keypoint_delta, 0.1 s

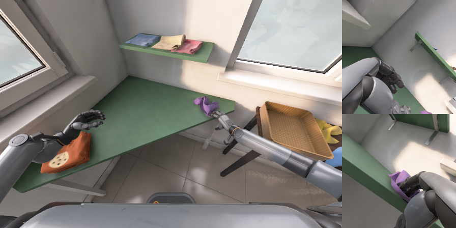R 297 633 454, -23 81 54, -30 -58 76, 86, tips 16 -5 124, 28 98 125, 6 98 124, -17 98 121. L -330 420 320, 95 8 29, 29 -1 -96, 34, tips 17 -21 124, 26 -72 125, 6 -72 124, -15 -72 121. Base. Head 0 50. Camera 1398, 0 77 64, 100 0 0

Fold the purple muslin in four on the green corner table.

R497501495499497502501503495t500500500i500498500m500499500r500499500 L500500500502500496499500505t500500500i500500500m500500500r500500499 B500500500
